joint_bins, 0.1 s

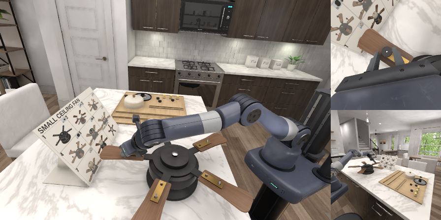R joints 5 70 23 -37 72 70, 776 -188 141, 23 -59 -77, -93 -37 1, 38. Torso joints 560. Base. Camera 871 326 614, -38 -79 -47, -91 40 7

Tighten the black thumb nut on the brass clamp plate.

133 115 153 138 98 99 87 128 128 128 128
